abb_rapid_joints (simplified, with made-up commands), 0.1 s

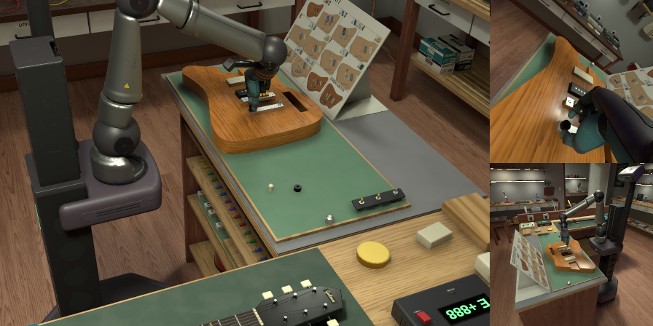R joints -4 13 -14 104 44 69 -108, 453 62 949, 1 0 -100, 17 98 1, 12, tips 15 28 124, 15 66 125, 6 44 74, -10 41 66, -22 40 59. Torso joints 558. Base. Camera -184 -1321 1831, 33 74 -58, 92 -39 2
MoveAbsJ [-4.4,13.2,-14.2,104.3,44.1,69.1,-108.4], v10, fine, tool0;
g_MoveTo 12.4;
Set_thumb [14.7,27.5,124.2];
Set_index [14.9,66.3,125.0];
Set_middle [6.4,43.6,73.7];
Set_ring [-10.1,40.6,66.0];
Set_little [-21.6,39.5,59.3];
Set_torso [558.3];
Set_base [0.0,0.0,0.0];

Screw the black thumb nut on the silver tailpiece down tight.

MoveAbsJ [-2.7,22.8,-9.9,91.6,35.3,88.2,-128.9], v600, fine, tool0;
g_MoveTo 12.6;
Set_thumb [14.8,27.8,124.2];
Set_index [14.6,66.1,125.0];
Set_middle [6.3,43.8,73.7];
Set_ring [-10.1,40.6,66.1];
Set_little [-21.3,39.5,59.0];
Set_base [-0.1,0.0,0.0];
